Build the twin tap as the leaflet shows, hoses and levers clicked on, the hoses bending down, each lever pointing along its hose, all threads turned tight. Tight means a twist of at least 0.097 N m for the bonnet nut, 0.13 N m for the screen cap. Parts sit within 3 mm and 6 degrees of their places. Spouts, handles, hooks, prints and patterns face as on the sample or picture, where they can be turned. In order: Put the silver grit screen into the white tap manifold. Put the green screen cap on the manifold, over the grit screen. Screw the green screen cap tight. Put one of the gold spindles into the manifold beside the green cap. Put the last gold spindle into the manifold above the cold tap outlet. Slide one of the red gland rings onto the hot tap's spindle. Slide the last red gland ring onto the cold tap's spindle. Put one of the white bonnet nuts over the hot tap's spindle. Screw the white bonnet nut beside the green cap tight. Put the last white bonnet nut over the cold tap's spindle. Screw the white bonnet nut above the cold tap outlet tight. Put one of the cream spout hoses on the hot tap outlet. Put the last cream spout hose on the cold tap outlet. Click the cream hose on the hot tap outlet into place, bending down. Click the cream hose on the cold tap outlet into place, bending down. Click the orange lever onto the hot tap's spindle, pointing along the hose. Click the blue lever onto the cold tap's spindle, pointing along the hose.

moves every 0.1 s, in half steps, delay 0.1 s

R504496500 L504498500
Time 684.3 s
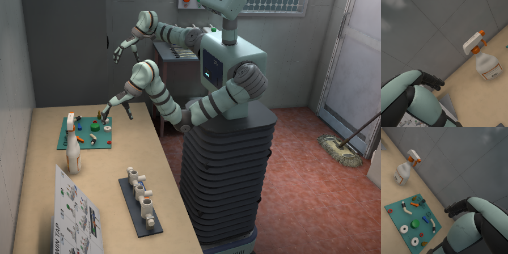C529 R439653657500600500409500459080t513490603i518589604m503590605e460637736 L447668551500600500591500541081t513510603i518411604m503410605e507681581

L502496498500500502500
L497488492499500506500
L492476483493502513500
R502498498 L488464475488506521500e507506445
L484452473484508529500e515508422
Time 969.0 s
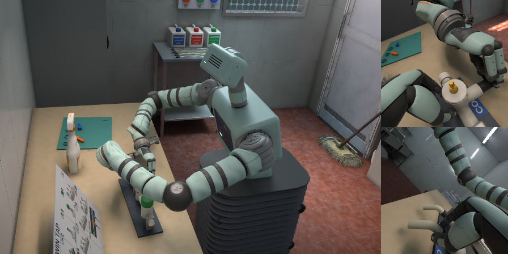C529 R479727547518589457533454418003t515527604i513548605m506538553e472699656 L459725540543590500536483408007t511475604i513447605m505464562e506689476

Lt503501501
hold
hold
R496496496504502502500 Lt504500500
R494496495508502503500t500519493 L506498501
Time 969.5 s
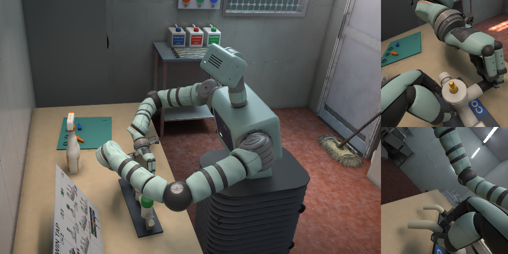C529 R479727547517589458533454417003t515527604i513548605m506538553e472699656 L459725540543590500536483408007t511475605i513446605m505464562e506689476

R492496495510500505500 L508498501
R492496497510500505500
R492498497e489482491 L508498503t504501500
Re494490495 Lt505501500
R492496499500502502500
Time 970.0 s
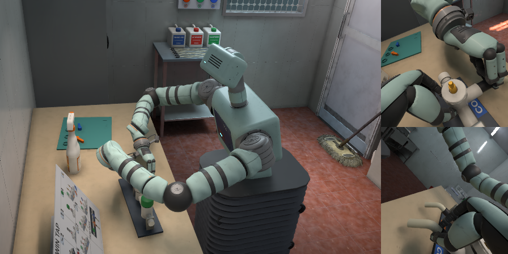C529 R479727547515592464534461414003t516527604i514548605m506538553e469694654 L459725540543590500536483408007t511475604i513446605m505464563e506689476

Lt505501501
Li500501500
R492498497502502504500 L510498503t503498500i501503500
R490498495506502503500 Lt502494498i501507498m500500498
R490496495506500503500 L512500505m500500497
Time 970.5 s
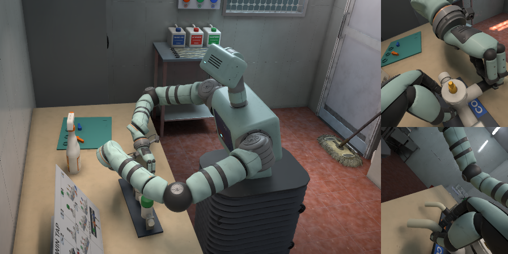C529 R479727547514593465534463414003t516527604i514548605m506538553e469693654 L459725540543590500537483409007t511474604i513446606m505464562e506689476

R488496495506500503500 Lt502497499i501505498
R490498495504502504500 Lt503498500i501504499m500500497
L512498505t502495499i501507498
Lt503491498i502511497m500500497
Li502512497
Lt502494498i501509498
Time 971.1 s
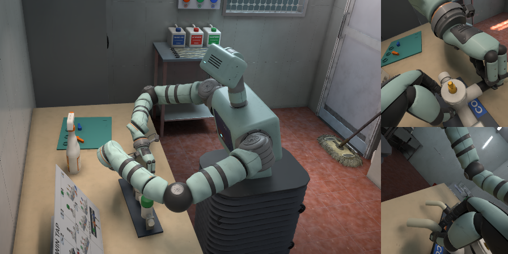C529 R478727547513594469535466413003t517527604i515547605m506538553e468691652 L459725540543590500537483409005t510472604i513446605m505463557e506689475

R492498497 L508498505t501498499i501503499m500500501
R494498499 L506500503t500501500i500499500
R496498498 L502498502t500501500
R498498500 L498498500
R500498500 L496498498
R502498500 L494498497
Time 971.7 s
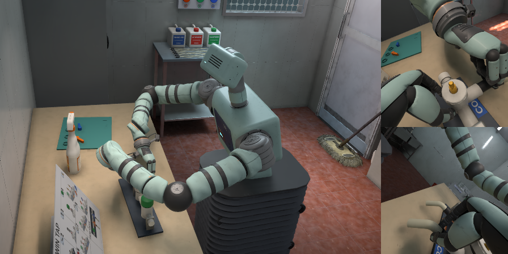C529 R479727547513594469535466413003t515527604i514547605m506538553e468691652 L459725540543590500536483408007t510474604i513445605m505463558e506689476

L496498496t501502501m500500502
Lt502502501
Lt502502501m500500502
Rt502520493 Lt502501500m500500502
hold
Lm500500502
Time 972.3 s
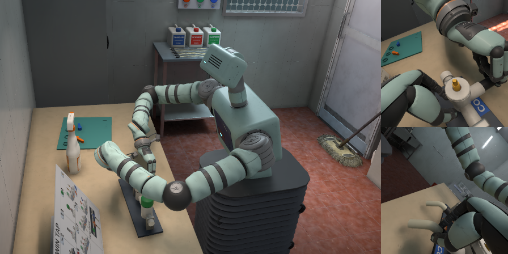C529 R479727547513594469535466412003t515527604i514547605m506538553e468691653 L458725539543590500536483408009t512476604i513445605m505464560e506689477

hold
L502498498
hold
hold
hold
R502498500
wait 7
Rt502514495i502488495
Rt500504499i500496499
Rt500499500i500501500
Rt500499500i500501500
Rt500498500i500502500
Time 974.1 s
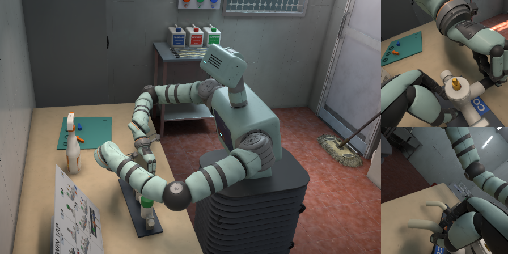C529 R479727547512594469535466412006t515525605i514549605m506538553e468691653 L457726539543590500536483408009t512476604i513445605m506464562e506689477

Rt500498500i500502500
Rt500494500i500507500m500500502
R504496500t499496500i499508500m500498503
Ri499506500m500499506
Rt498500500m500499506
Rm499500505
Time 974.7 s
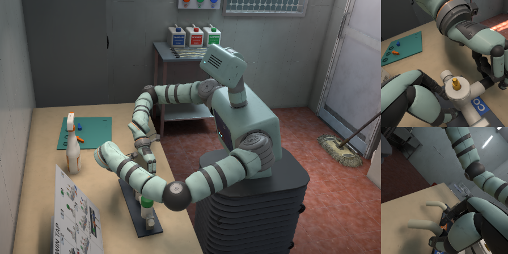C529 R479727547512594469535466412014t514520604i513558605m506536558e468691653 L457726539543590500536483408009t512476604i513445605m506464562e506689477

Rt499500500
hold
Rm500501501
hold
R502496500
R500494502m500500501 L498498498
R498486502 L492498497
R499472506 L488496495
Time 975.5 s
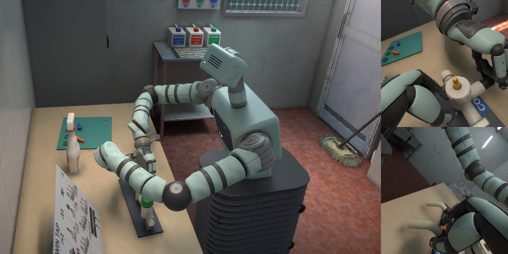C529 R479727547512594469535466412015t513520604i513558605m505537562e468691653 L457726539544590500536483408009t512476604i513445605m506464562e505689477

R499454508 L485496493
R499436508 L487496493
R501424506 L492496495
R502424504 L496498498
R502434502 L500498500
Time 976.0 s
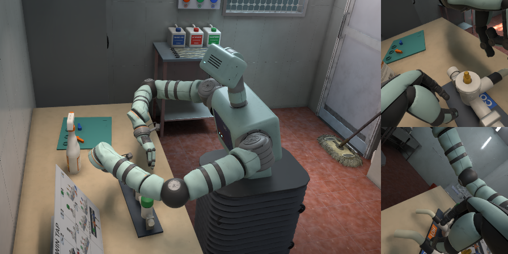C529 R478713549512594469534466412014t513520604i513558605m505536562e467682655 L453726537544590500536483408009t512476604i513445605m506464562e504688479

R502452500
R502468500
R502484500
hold
hold
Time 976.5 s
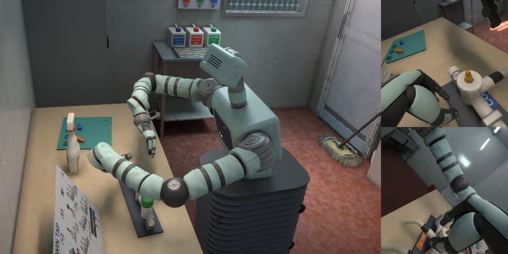C529 R478702550512594469535466412014t513520604i513558605m505536562e466676655 L453726537544590500536483408009t512476604i513445605m506464562e504688480

hold
hold
R502498498
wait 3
Rt500499500i500502501m500500501
Rt500492501i500510502m499501511
Rt500481501i503520501m499512529
Rt500474499i505524499m499538539
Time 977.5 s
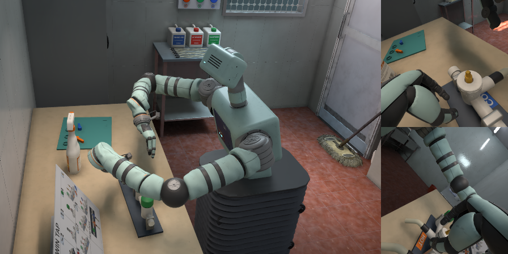C529 R478702549513594469535466412018t513518605i513562606m505536566e466676655 L453726537544590500536483408009t512476604i513445605m506464562e504688479

Rt500477498i504518498m501546530
Ri505511498m501540513
Rm501522501
hold
hold
